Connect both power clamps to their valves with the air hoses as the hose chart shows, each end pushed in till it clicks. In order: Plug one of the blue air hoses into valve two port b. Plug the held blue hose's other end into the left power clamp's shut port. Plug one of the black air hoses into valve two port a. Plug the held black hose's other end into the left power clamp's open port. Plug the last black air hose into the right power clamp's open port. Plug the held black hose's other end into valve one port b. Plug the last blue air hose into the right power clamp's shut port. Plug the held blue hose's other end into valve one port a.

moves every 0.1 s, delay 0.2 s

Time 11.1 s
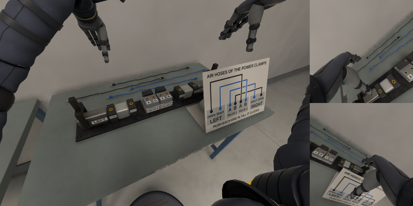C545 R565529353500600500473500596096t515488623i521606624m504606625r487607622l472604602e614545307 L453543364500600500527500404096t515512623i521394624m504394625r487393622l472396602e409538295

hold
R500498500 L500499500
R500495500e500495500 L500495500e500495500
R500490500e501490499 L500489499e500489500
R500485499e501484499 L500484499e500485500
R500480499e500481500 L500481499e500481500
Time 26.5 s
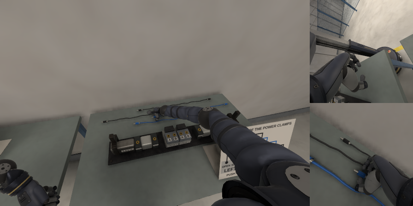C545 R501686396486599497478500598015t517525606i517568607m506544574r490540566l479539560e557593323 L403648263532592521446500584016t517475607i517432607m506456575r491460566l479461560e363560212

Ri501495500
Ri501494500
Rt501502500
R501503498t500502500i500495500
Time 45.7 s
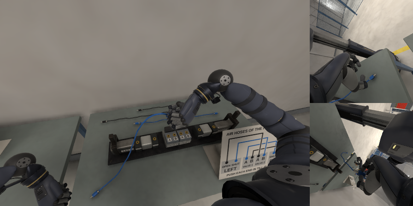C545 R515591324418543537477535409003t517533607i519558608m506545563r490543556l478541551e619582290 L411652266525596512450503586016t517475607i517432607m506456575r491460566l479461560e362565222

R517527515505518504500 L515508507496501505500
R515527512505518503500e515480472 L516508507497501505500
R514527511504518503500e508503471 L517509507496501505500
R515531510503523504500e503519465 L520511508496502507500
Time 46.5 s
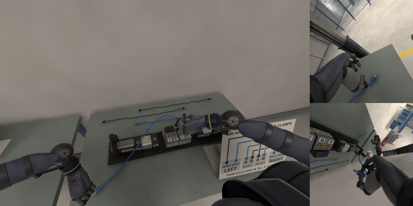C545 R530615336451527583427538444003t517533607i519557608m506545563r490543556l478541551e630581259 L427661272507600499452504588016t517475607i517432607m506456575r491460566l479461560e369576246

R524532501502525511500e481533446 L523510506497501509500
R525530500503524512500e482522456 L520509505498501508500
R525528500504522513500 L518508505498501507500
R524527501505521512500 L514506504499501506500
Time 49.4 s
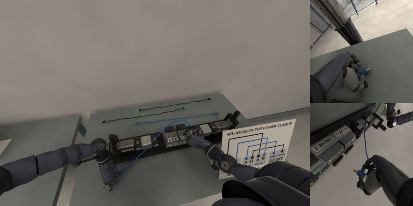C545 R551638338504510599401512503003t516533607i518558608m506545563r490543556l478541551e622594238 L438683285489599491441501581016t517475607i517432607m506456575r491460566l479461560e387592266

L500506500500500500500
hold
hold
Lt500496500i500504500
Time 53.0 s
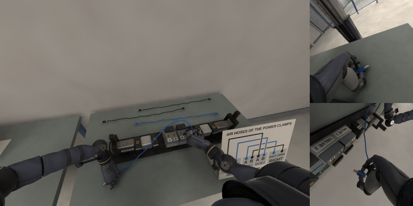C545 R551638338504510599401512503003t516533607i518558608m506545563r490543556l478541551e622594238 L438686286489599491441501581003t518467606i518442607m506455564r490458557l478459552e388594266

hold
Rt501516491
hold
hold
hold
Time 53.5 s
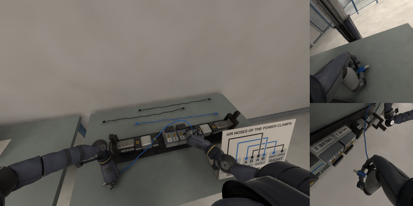C545 R551638338504510599401512503003t515534606i518558608m506545563r490543556l478541551e622594238 L438686286489599491441501581003t518467606i518442607m506455564r490458557l478459552e388594266

R498501501500501501500 L499497500t500497499i501506498
R497502501500502503500 L499492500t500492496i502511495m500500501r500500501l500501501
R498502501500503503500 L499482500502499497500t501486492i503516490
R500501501500503503500 L500473500504499493500t501485492m500500499r500499499l500500499
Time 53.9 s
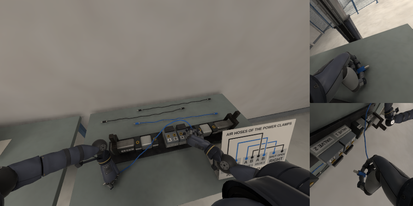C545 R550638338506510599401510505003t515534606i518558608m506545563r490543556l478541551e621595237 L437685286489599491441500580003t518467606i518442608m506455565r490458557l478459552e388593266

R500501501500502502500 L499468501506499487500t502484492i503517490
R501502502499502501500 L499465503510498482500
R501502502499502501500 L499464504513497479500m500500499
R501501501499501502500 L500464504515497477500
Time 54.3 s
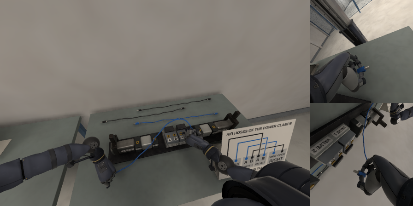C545 R550639339509511599401507508003t515534606i518558608m506545563r490543556l478541551e619598235 L438671287507600502439503579002t517466605i519443608m506455564r490457557l478459551e378586257

R502500501499501502500 L501465505517496477500
R502500502499501501500 L502467507518495477500
R501501501498501501500 L505470509518495478500
R501501501 L507474511519494479500
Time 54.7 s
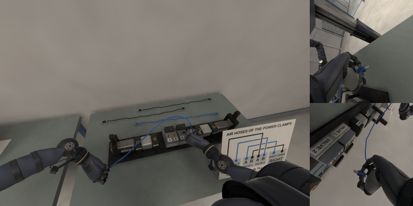C545 R551639340510513599401505510003t515534606i518558608m506545563r490543556l478541551e619599235 L440654291542586530435505576002t517466606i519443608m506455563r490457557l478459551e369580240

R501500501499501501500 L510478513520493481500
R501500502499501501500 L514482516519491482500
R500501503499502501500 L517486519518490484500
R500502503499502501500 L519489521518489486500
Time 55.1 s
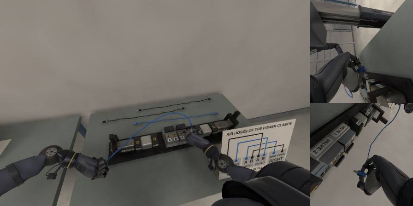C545 R552639341512515598401504511003t515534606i518558608m506545563r490543556l478541551e618600234 L446644298557559557428503569002t517466606i519443608m506455563r490457557l478459551e367580229

R500501503 L522492522517488488500
R500501504499502501500e495506499 L524496523515487489500
R500502506e492509497 L527498524513486491500
R500502506500502500500 L529500524512485493500
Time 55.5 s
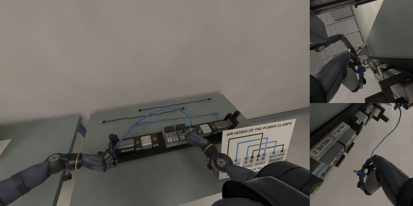C545 R552640342514517598401503514003t515534606i518558608m506545563r490543556l478541551e615603233 L454640308554536576418501557001t517466606i519443608m506455563r490457557l478459551e370588226

R500501506501502500500 L531501523510485494500
R500502506501502501500 L534502523508485495500
R501502507501503501500 L537503524506485496500
R501502508501503501500 L539504525504485497500
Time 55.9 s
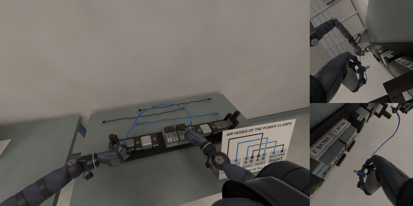C545 R552641345517516597401502517003t515534606i518558608m506545563r490543556l478541551e611607232 L467639319537519591407502538001t517466606i519443608m506455563r490457557l478459551e380604226

R500501507501503502500 L541504524503485497500
R500501507501504502500 L542504524502486498500
R500501507502504502500 L542504523501488499500
R499502507502503502500 L541503522501490499500t504484492i503517488r499500499l500499500
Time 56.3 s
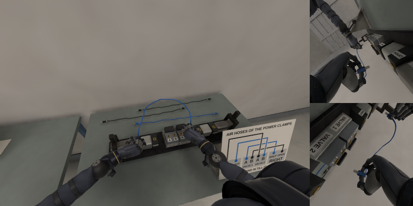C545 R552642348522515597402499522003t515534606i518558608m506545563r490543556l478541551e606611232 L482641330517513598401505516001t517466606i519443608m506455563r490457557l478459551e397620230

R499503507502503502500 L537504519500492498500
R500504506501503502500 L531504516499494498500
R500502503501502502500 L518502509
R499500500 L506501503500499500500
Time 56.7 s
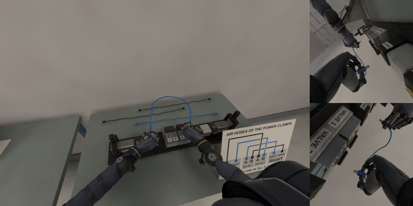C545 R552643351526513596404495527003t515534606i518558608m506545563r490543556l478541551e604614234 L498643339504513599400507503002t518466606i519443608m506455563r489457556l478458551e416629235

hold
L500499499
hold
hold
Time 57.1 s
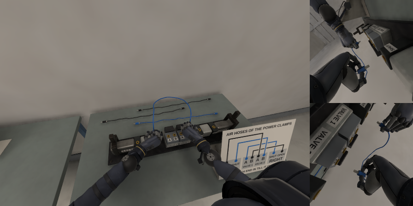C545 R552643351526513596404495527003t515534606i518558608m506545563r490543556l478541551e605614235 L499643339504513599400507503002t518466606i519443608m506455563r489457556l478458551e419629236

hold
hold
hold
R500508500501500502500 L500507500502500501500
R500516500502500504500 L501515500504500501500
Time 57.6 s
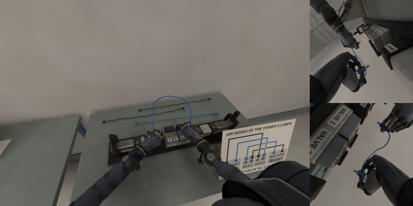C545 R552643351526513596404495527003t515534606i518558608m506545563r490543556l478541551e604614234 L499643339504513599400507503002t518466606i519443608m506455563r489457556l478458551e418629236

R501520500503500504500 L503520500505500501500
R501522499503500504500 L503520500504500501500
R500520499 L501518500502500501500
R499516499 L499515500
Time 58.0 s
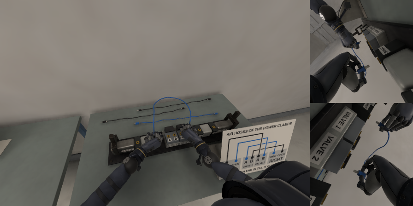C545 R552650351526511596404489527003t515534606i518558608m506545563r490543556l478541551e609612242 L500649340504508600400505503002t518466606i519443608m506455563r489457556l478458551e429633228

R499512500 L498511499
R500509500 L499508499
R500507500 L501506500
R500505500 L501505500
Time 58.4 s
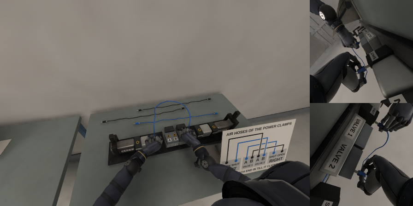C545 R552656351525511596404488527003t515534606i518558608m506545563r490543556l478541551e608613245 L500655339504507600400505503002t518466606i519443608m506455563r489457556l478458551e434634226

R500504500
Rt504515492i504483488
hold
hold
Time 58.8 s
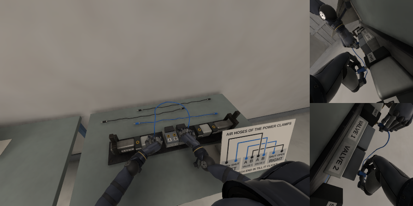C545 R552658351525510596404487527002t514534606i518558608m506545563r490543556l478541551e608613246 L500657340504507600400505503002t518466606i519443608m506455563r489457556l478458551e435634226

R501506500 L500505500
R501509500 L499508500
R501511499 L499510500
R501511500 L499510501
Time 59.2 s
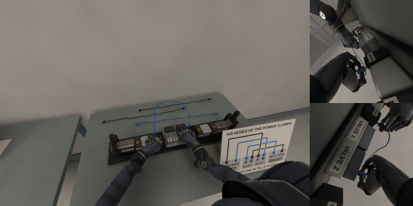C545 R552659351525510596404487527002t514534606i518557607m506545563r490543556l478541551e608613247 L500657340504507600400505503002t517466606i519443608m506455563r489457556l478458551e436634226

R502512501 L498512501
R502514500 L498514501
R502515500 L498515500t504485493
R502515500 L497514500
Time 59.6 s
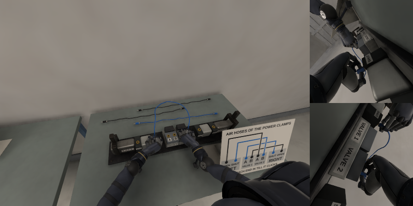C545 R552660352526509596405487527002t512534606i518558608m506545563r490543556l478541551e607614249 L500659341504506600400505504002t516466606i518443608m506455563r489457556l478458551e439634227

R501512500 L497514500
R501512500t507515492i503485490 Lt504484491i504516489
hold
hold
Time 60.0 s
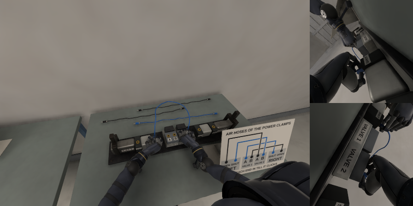C545 R553662352526509596405486527001t511535605i518558608m506545563r490543556l478541551e607614250 L500660341504505600400506504001t515466606i518443608m506455563r489457556l478458551e440634227

hold
R501507500 L497507501
R501503500 L497503500
R501500500 L497500500
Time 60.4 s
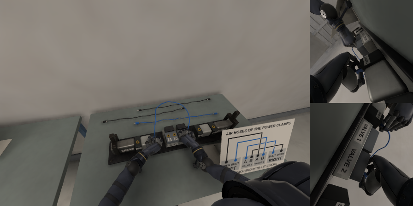C545 R553662352526510596405487527001t512536605i519558608m506545563r490543556l478541551e607614249 L500660341504506600400506504001t514465606i518442608m506455563r489457556l478458551e439634227

R501498500 L497498500
R501497500 L497497500
R501497500 L498496500
R500497500
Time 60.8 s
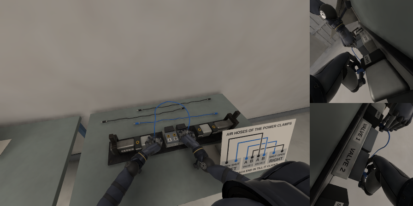C545 R552661350525511596404487527001t513536605i520558608m506545563r490543556l478541551e608613246 L499659339504507600400505503001t516465605i518442608m506455563r489457556l478458551e437634225

L498497500
hold
hold
R500499500t502507497i500491496 L499498500t501492496i502509495
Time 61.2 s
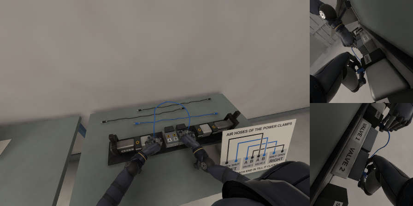C545 R552661350526511596404488527001t514535605i520558608m506545563r490543556l478541551e607613246 L499659339503507600400504503001t517465605i518442608m506455563r489457556l478458551e436634225

R500500500t499500500i500499500 L500500500t499500500i500501500
R500501500t500498500i500501500 Lt500502500i500499500
Rt500497501i500502499 L501500500t500503501i499498499
Rt500496501i500503499 Lt501504500i500497499
Rt500492500i499508499m500499503r500499502l500499501 L500501500t500508499i499491499m500501503r500501502l500500501
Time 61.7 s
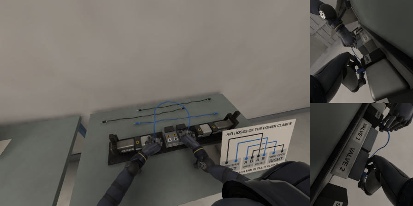C545 R553661351526510596404487527004t514533605i519560608m506545563r490543556l478541551e608613247 L500659340503507600400505503005t517468606i518440608m506455563r489457556l478458551e437634225

Rt502491501i499508500m500500506r500497503l501497503 Lt500509501m500500506r501503503l501502505
Rt503496500m500500506r500498506l500498505 Lt500504500m500501507r500502506l501502503
Ri499502500m500500506r500499504 Lm500500506r500501504l501502505
Ri499500500m500499505r500500503l500500502 Lm500500505r500500503l501501504
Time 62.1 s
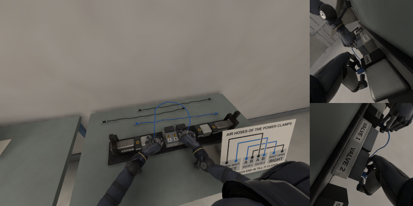C545 R553661351525510596404488527016t515525606i518568608m506544567r490540559l479539553e608613247 L500660340504507600400505503017t517476606i517432608m506456567r490459559l478459554e437634225

Rt501500500m500499504r500500502l501500502 Lt500499500r500500502l501501504
R500501499r500500502 Lm500500502r500500502l500500502
Rm500500502r500500502 Lr500500502l500500501
Rr500500502l500500502 Lr500500502
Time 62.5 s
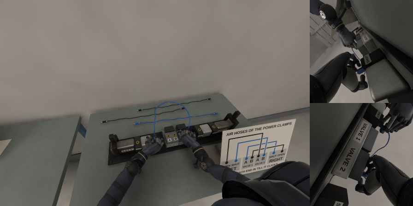C545 R553661351525511596404488527016t517525606i517569608m506543573r490540563l479539557e608613247 L500660340504507600400505503016t517475606i517431608m506456573r490460563l479461559e437634225

Rr500500502 Lr500500502
hold
R499499497l500500501 L500499497
R497498491m500501500e499500490 L499498491
R496496483 L499496483
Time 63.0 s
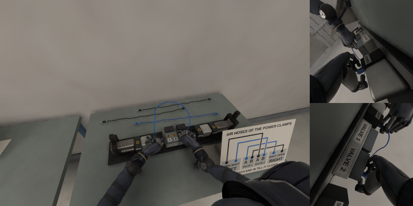C545 R553661350525511596404488527016t517525606i517569608m506543574r490540566l479539559e608613246 L500659339503507600400505503016t517475606i517431608m506456574r490460566l478461559e437634225

R496492476 L500493475
R496489475497502502500 L499491471500502499500
R496487478494503504500 L495490470500504499500
R495485485492504506500 L488490470499506499500
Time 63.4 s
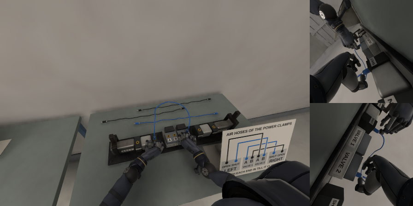C545 R551658341526513596405487528016t517525606i517569608m506544574r490540566l478539560e608611239 L499657330505507600400505504016t517475606i517431608m506456574r490460566l478461559e433634217

R495484494490505508500 L479492470499508499500
R494483503491504509500e480509476 L470494469498510500500
R493483510493503509500e478512484 L463494468497511500500
R493483515495503509500e484512498 L457494469495512501500
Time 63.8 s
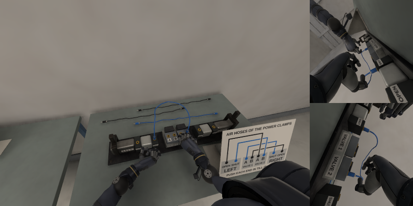C545 R549652338530529591409481536016t517525606i517569608m506544574r490540566l478539560e603612227 L491653316516509598401506516016t517475606i517431608m506456574r490460566l478461559e415628210

R492483520497502509500 L453494469494513502500
R492483525497502508500 L450493470492514503500
R493482528495501506500 L447491471491514505500
R495481529493501504500 L446490471490513506500
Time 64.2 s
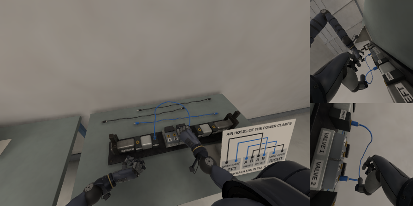C545 R545644348528539588414471541016t517525606i517569608m506544574r490540566l478539560e602616232 L469650300537521591407505536016t517475606i517431608m506456574r490460566l478461559e389612207

R496480529492500502500 L446489471489512507500
R497478526491499500500 L446488472488512508500
R499477524490499499500 L446487473488511509500
R501476521489499499500 L449486474488510509500
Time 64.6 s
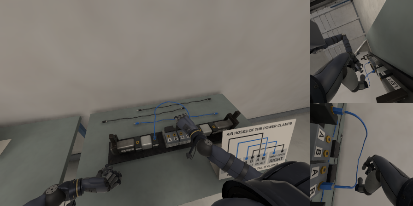C545 R544635359527550582414475544016t517525606i517569608m506544574r490540566l478539560e612609256 L446646286548541577415503552016t517475606i517431608m506456574r490460566l478461559e371586205

R503475516488499498500 L453486475489509509500
R504475511487499497500 L458486478489508509500
R505475506486499497500 L463487480490507509500
R505476501487499498500 L469488483492505508500
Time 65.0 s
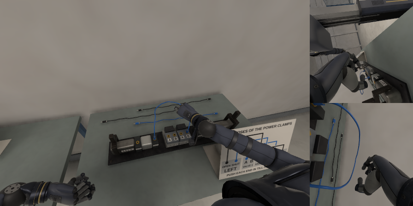C545 R545626365529561574413485546016t517525606i517569608m506544574r490540566l478539560e619594275 L429641276551558564421502561016t517475606i517431608m506456574r490460566l478461559e364564203

R505479498489499499500 L476490487493504506500
R504485497492499499500 L485494491495503504500
L493498496
hold
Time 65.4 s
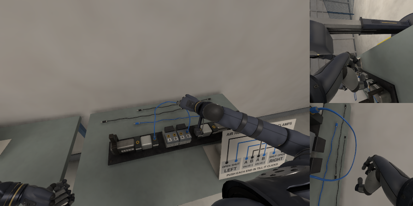C545 R547617365530571564412495547016t517525606i517569608m506544574r490540566l478539560e623582283 L418637269548569554425501566016t517475606i517431608m506456574r490460566l478461559e364553203

hold
hold
hold
B501500501
B502500507
